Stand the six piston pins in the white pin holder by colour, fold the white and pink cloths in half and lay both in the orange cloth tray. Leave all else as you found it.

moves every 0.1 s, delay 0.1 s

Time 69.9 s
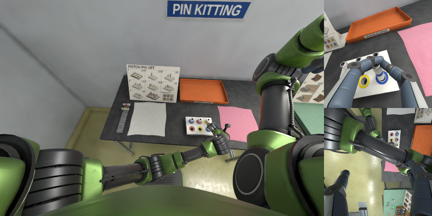C557 R584539285500600500499500600126t500425646i512574647m488574647e598563329 L586672328502553584592533477002t500511645i512504641m488481647e486645259 E500557

L500502502502500499500
L500501502504500499500
L499502498508500499500
L498505493512500499500
L497506488516500498500
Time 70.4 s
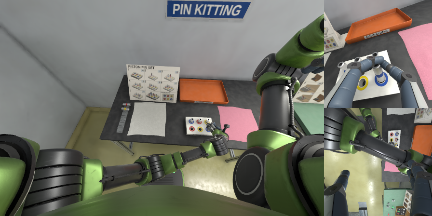C557 R584539285500600500499500600126t500425646i512574647m488574647e598563329 L586674329502550586592533479002t500512645i512504641m488481646e486645259 E500557

L497506485518500497500
L498504488515500498500
L499502492
hold
hold
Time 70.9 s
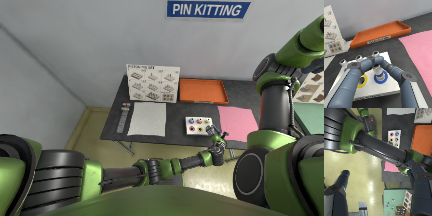C557 R584539285500600500499500600126t500425646i512574647m488574647e598563329 L586676325503532595593534486002t500512645i512504641m488481646e484647255 E500557

hold
hold
L498503500498500498500
L497507501497500496500
L497509501
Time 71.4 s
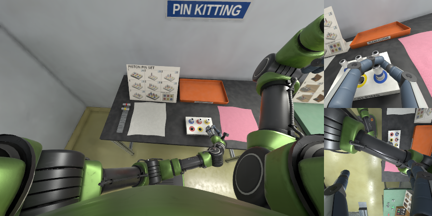C557 R584539285500600500499500600126t500425646i512574647m488574647e598563329 L586677325503532595593534486002t500512645i512504641m488481646e483647255 E500557

L497509500498499498500t500489495m500519492
L498506499t500496499i500501500m500507498
Lt500501500i500499500m500499500
Lt500502500i500497500m500498500
Lt500503500i500496500m500497500
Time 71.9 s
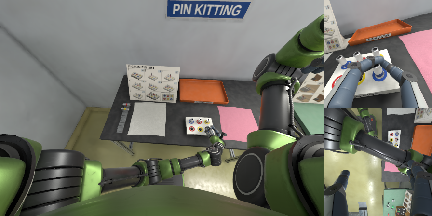C557 R584539285500600500499500600126t500425646i512574647m488574647e598563329 L585680325503534594594531486005t500514646i512504642m488480647e483647255 E500557

Lt500504500i500495501m500497500
Lt500510500i500481504m500491500
Lt500508500i500480504m500494500
Li500482503m500498500
Lm500503500
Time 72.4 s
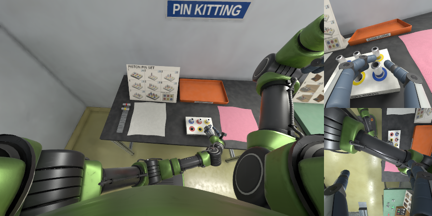C557 R584539285500600500499500600126t500425646i512574647m488574647e598563329 L585680325503534594594531486025t500522646i512488645m488473647e483647255 E500557

L499498499i500495501m500505500
L499492499i500497501
L498485501
L493473508498498500500
L485467519496495499500
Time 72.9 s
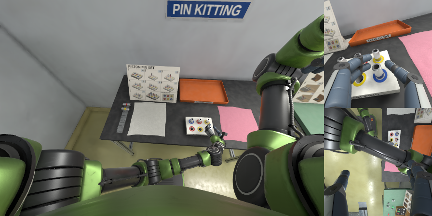C557 R584539285500600500499500600126t500425646i512574647m488574647e598563329 L585677326503534594594531486030t500524646i512478647m488477647e483647255 E500557

L472476535492490499500
L459492550489485498500
L449505558486482498500
L444512560485480497500
L440514558484480496500
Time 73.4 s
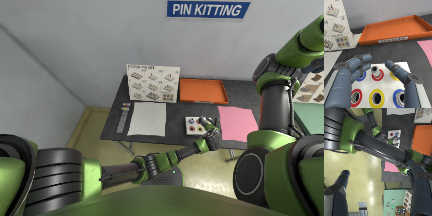C557 R584539285500600500499500600126t500425646i512574647m488574647e598563329 L571672342489547588596528498030t500524646i512478647m488477647e481647260 E500557

L437515555484479495500
L434515552484479495500
L431514550484479494500
L429513547484479493500
L426512544484479492500
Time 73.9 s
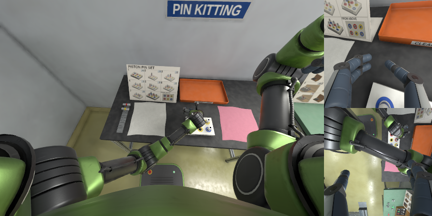C557 R584539285500600500499500600126t500425646i512574647m488574647e598563329 L545679364470566569595523520030t500524646i512478647m488477647e477647269 E500557

L424512540483479491500
L422511536483479491500
L420509532484479490500
L418508528484479489500
L416506524485478487500
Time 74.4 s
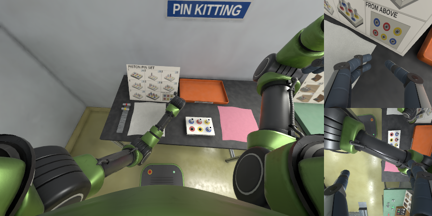C557 R584539285500600500499500600126t500425646i512574647m488574647e598563329 L514685379464584541589518542030t500524646i512478647m488477647e469647278 E500557

L415504521485478486500
L413502517485478485500
L412500513486479484500
L412498508487479484500
L411495503488480483500
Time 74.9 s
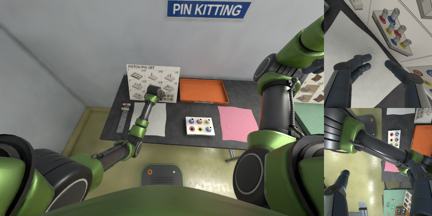C557 R584539285500600500499500600126t500425646i512574647m488574647e599563328 L480687386474596512576512564030t500524646i512478647m488477647e457646286 E500557

L411492499489480482500
L411490494490480481500
L412488490491481481500
L413485486492482481500
L415483482494483480500
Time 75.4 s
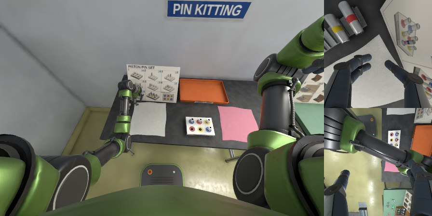C557 R584539285500600500499500600126t500425646i512574647m488574647e599563328 L446683384499600494558505581030t500524646i512478647m488477647e442646289 E500557

L417482478495483481500
L426489476497485483500
L437498477498488486500
L458508483499492490500
L476513490
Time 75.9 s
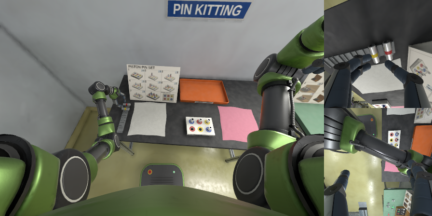C557 R584538285500600500499500600126t500425646i512574647m488574647e599563328 L417679376525596491540498591030t500524646i512477647m488477647e428645287 E500557

L490511495
hold
hold
L500501499
hold
hold
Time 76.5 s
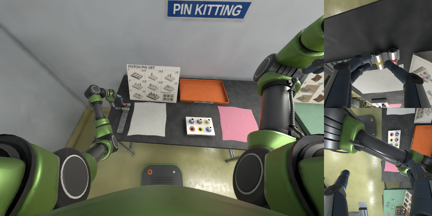C557 R584538285500600500499500600126t500425646i512574647m488574647e599563328 L413683374529595491538497592030t500524646i512477647m488477647e425646285 E500557

L500509499
L501519500
L501524499
L501523499
L500518499
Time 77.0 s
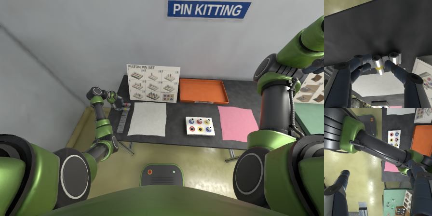C557 R584538285500600500499500600126t500425646i512574647m488574647e599563328 L413688375529595491538497592030t500524646i512477647m488477647e425646285 E500557

L500513499
L500508499
Lt500497501i500505500m500504500
Lt500497501m500505500
Lt500496501i500505500m500505500
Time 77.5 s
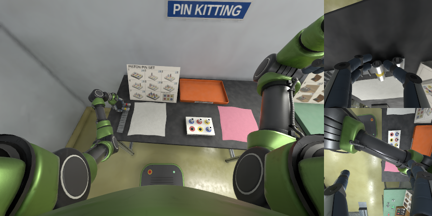C557 R584539285500600500499500600126t500425646i512574647m488574647e599563329 L413693375529595492538497592024t500520645i512479647m488479647e426646285 E500557

Lt500495500i500505500m500505500
Lt500495500i500505500m500501500
Lt500499500i500505500
L500500499t500501500i500506500
Li500506500
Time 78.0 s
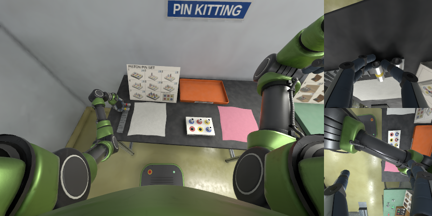C557 R584538285500600500499500600126t500425646i512574647m488574647e599563329 L413693375529595492538497592015t500515646i512487647m488480647e426646284 E500557

Li500506500
Li500506500
Lt500496499i500503499m500504499
Lt500488495i500507496m500510497
Lt500481491i500512493m500516494
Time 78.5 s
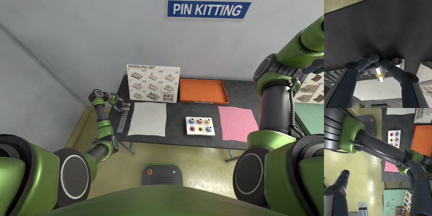C557 R584538285500600500499500600126t500425646i512574647m488574647e599563329 L413693375529595491538497592010t500515645i512495646m488481647e426646284 E500557

Lt500481491i500512494m500518493
Lt500486494i500506497
L501494499501500505500t500493498i500499501m500515495
L503490499501500512500t500496499i500496502m500513496
L506486499502501521500m500512496
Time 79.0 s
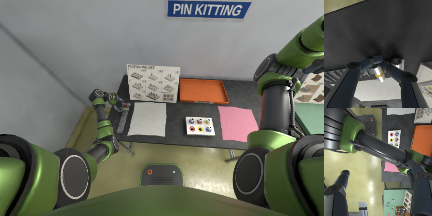C557 R584538285500600500499500600126t500425646i512574647m488574647e599563328 L413693375526596492538498592004t500512644i512501643m488480647e426646284 E500557

L509484498502501528500
L511483498503500533500
L513482498503500535500t500492497i500502499m500513495
L515483498503500536500t500490496i500503499m500515495
L516482498503500537500t500488495i500505498m500517494
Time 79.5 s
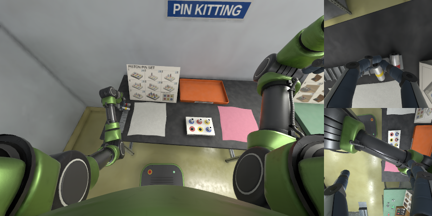C557 R584538285500600500499500600126t500425646i512574647m488574647e599563329 L415688374491599494537509592005t500512644i512499644m488480647e435650279 E500557

L516480497503500536500t500486493i500505497m500518493
L516476497504500535500t500485493i500506497m500520493
L515473498503500532500t500484492i500505497m500521492
L514473498503500528500i500505497
L509480498502500519500m500522491
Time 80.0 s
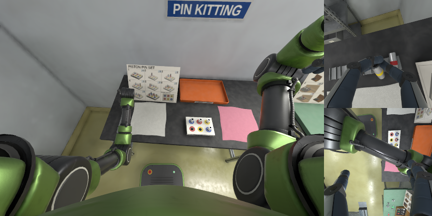C557 R584538285500600500499500600126t500425646i512574647m488574647e599563329 L421679374445584498530522593002t500511644i512503642m488480647e444652275 E500557

L505488498
hold
hold
hold
hold
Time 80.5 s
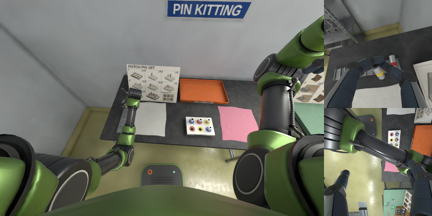C557 R584538285500600500499500600126t500425646i512574647m488574647e599563329 L423674374432573499526525593002t500511644i512503642m488480647e447652275 E500557

L506499501500502500500
L514498503500504501500
L529496506500509501500
L544493509500514502500t500486494m500523491
L560491510500519502500
L570490510500522502500
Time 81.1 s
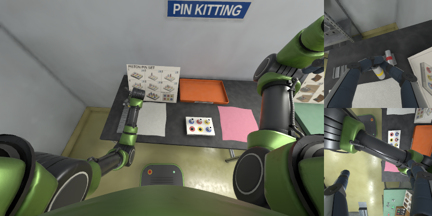C557 R584538285500600500499500600126t500425646i512574647m488574647e599563328 L431673376431572504533526591002t500511644i512503642m488480647e449652275 E500557

L576490508500524502500
L578489505500524503500
L579489501501524503500
L579489497501524503500
L578490492501524502500
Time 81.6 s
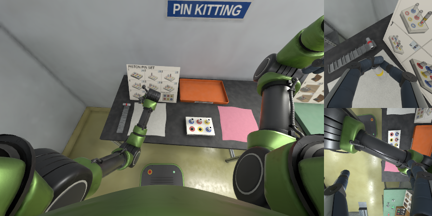C557 R584539285500600500499500600126t500425646i512574647m488574647e599563329 L460669380433569526559528576002t500511644i512503642m488480647e456651275 E500557

L578489489501524502500
L577489485501524502500
L577489482502523502500
L576489478502523502500
L575489475502523502500
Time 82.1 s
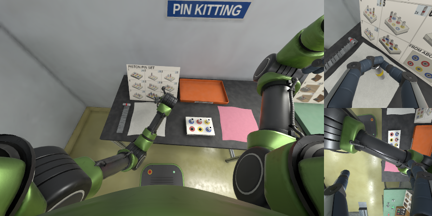C557 R584539285500600500499500600126t500425646i512574647m488574647e598563329 L492665377443566548579530553002t500511644i512503642m488480647e463650273 E500557

L574489471502523502500
L572488468503522502500
L570488465503522502500
L568489462503522502500
L567489458503522502500
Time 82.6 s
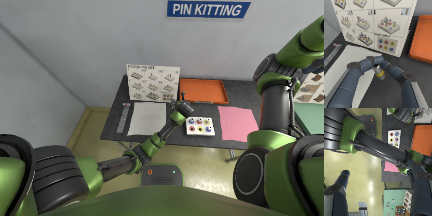C557 R584539285500600500499500600126t500425646i512574647m488574647e598563329 L523661366459562566591531528002t500511644i512503642m488480647e470649269 E500557

L565489455503522502500
L563488452503522501500
L561488450503521501500
L559490448503521501500
L555494447503520501500m500523490
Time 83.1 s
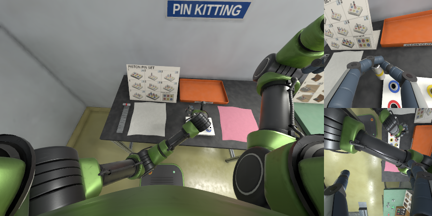C557 R584539285500600500499500600126t500425646i512574647m488574647e598563329 L550656349479558578594533501002t500511644i512503642m488480647e475649264 E500557

L546503452503518501500
L535512460502515501500
L523522471501510500500
L515528480501507500500
L508528488
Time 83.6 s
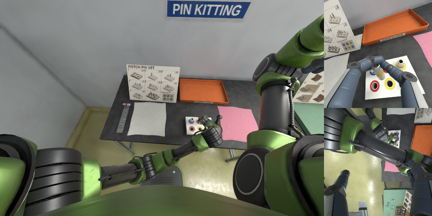C557 R584539285500600500499500600126t500425646i512574647m488574647e598563329 L569658332497555583591535480002t500511644i512503642m488481647e478649259 E500557

L504524493
L501516496
L499508498
hold
hold
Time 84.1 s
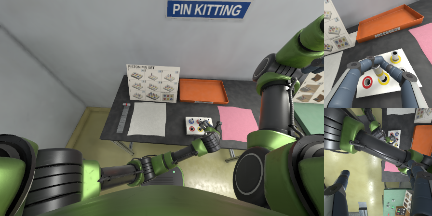C557 R584539285500600500499500600126t500425646i512574647m488574647e598563329 L571667329500555584591535477002t500511644i512503642m488481647e476650257 E500557

hold
hold
L499502498500501500500
L499506498
L499511498
L499512498t500487495m500524490
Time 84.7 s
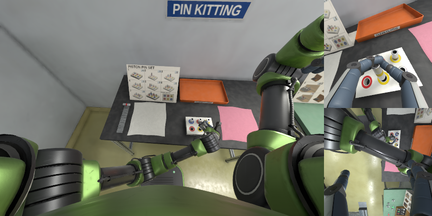C557 R584539285500600500499500600126t500425646i512574647m488574647e598563329 L571669329500555584591535477002t500511644i512503642m488481647e476650257 E500557

L499512499
L500510499
L500508500t500485494
L500505501
L499502502502500500500
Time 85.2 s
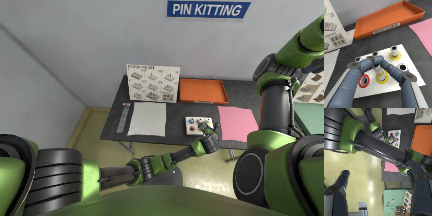C557 R584539285500600500499500600126t500425646i512574647m488574647e598563329 L571674329500555584591535477002t500512645i512504641m488481647e475650257 E500557

L499501502505500499500
L499502498509500499500
L498504493512500498500
L497506488516500498500
L497507485518500498500
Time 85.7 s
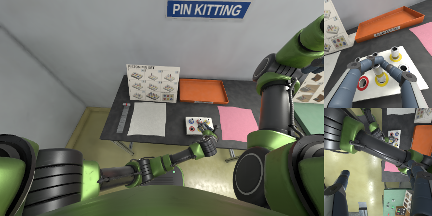C557 R584539285500600500499500600126t500425646i512574647m488574647e598563329 L571675329501548588591536480002t500512645i512504641m488481647e474651256 E500557

L498504487514500499500
L499502492509501499500
hold
hold
hold
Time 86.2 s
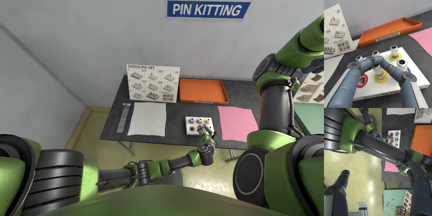C557 R584539285500600500499500600126t500425646i512574647m488574647e598563329 L571676326502533595592538486002t500512645i512504641m488481647e470652253 E500557

hold
L498502499499500498500
L498506499499499497500
L497508499
L498508499t500489495i500503498m500518492
L498506499t500496499i500501500m500506498
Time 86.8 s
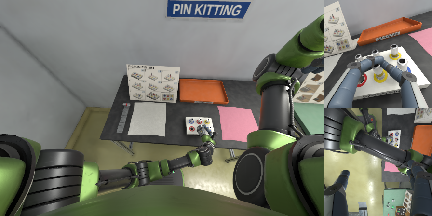C557 R584539285500600500499500600126t500425646i512574647m488574647e598563329 L571678326502533594592535486002t500512645i512504641m488481647e470652253 E500557

Lt500501500i500499500m500499500
Lt500502500i500498500m500498500
Lt500503500i500496500m500497500
Lt500504500i500495501m500496500
Lt500509500i500481503m500492499
